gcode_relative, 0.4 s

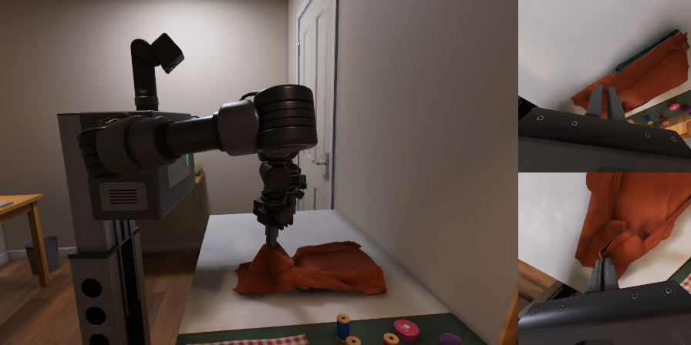R 406 -76 127, -5 22 -98, 70 -69 -19, 3. L 473 90 162, 2 -19 -98, 77 -62 14, 11. Base. Camera 403 -848 468, -3 98 -18, 100 3 -2

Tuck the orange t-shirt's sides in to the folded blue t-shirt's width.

T1 G91 G1 X-4.3 Y31.6 Z-28.0 A-0.8 B-1.1 C2.1 S0.0
T2 G91 G1 X-0.6 Y7.0 Z-0.1 A-0.9 B-0.1 C0.0 S10.7
